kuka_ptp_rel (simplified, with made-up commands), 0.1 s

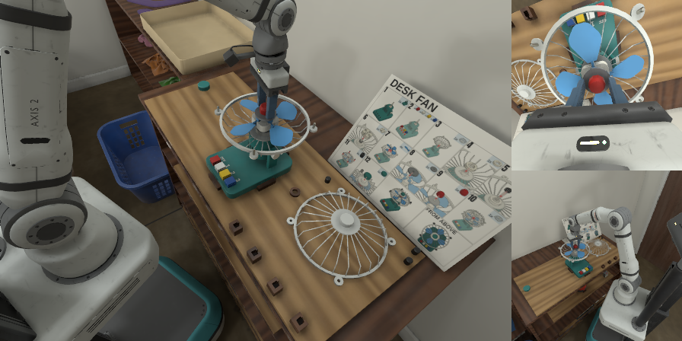R joints 17 20 102 0 59 -164, 542 -148 225, -1 0 -100, 54 84 0, 44. Torso joints 475. Base. Camera 54 -438 674, 53 34 -78, 57 -82 3

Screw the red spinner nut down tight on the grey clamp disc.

GRIP(37.9)
